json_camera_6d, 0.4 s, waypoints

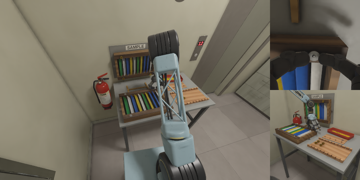R 217 -21 1059, 0 71 71, 97 -17 17, 14, tips 0 -22 158, 30 100 174, 0 16 160, -30 100 174. Base. Camera 795, 0 -71 -70
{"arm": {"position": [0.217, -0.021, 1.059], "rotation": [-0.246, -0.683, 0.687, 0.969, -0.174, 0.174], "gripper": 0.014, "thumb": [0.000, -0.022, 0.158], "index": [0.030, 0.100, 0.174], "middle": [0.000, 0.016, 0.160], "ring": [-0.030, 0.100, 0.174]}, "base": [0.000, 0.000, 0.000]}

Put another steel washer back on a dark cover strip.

{"arm": {"position": [0.217, -0.019, 1.061], "rotation": [-0.246, -0.684, 0.687, 0.969, -0.174, 0.174], "gripper": 0.000, "thumb": [0.000, -0.019, 0.157], "index": [0.030, 0.100, 0.173], "middle": [0.000, 0.011, 0.158], "ring": [-0.030, 0.100, 0.174]}, "base": [0.000, 0.000, 0.000]}
